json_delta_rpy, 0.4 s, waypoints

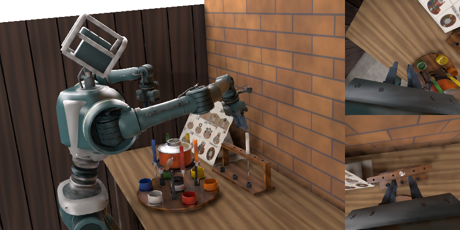R 636 -15 258, 36 3 -93, 12 -99 1, 31. L 339 337 273, 0 0 -100, 50 -86 0, 26. Base. Camera -188 -1543 803, 31 91 -27, 94 -34 -8

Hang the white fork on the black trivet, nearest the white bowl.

{"right": {"position": {"x": 20.5, "y": 3.3, "z": -41.0}, "rotation": {"roll": -0.2, "pitch": -0.7, "yaw": 0.5}}, "left": {"position": {"x": -0.1, "y": -0.6, "z": 0.3}}, "base": {"forward": -0.2, "left": 0.2, "turn_left": 0.0}}
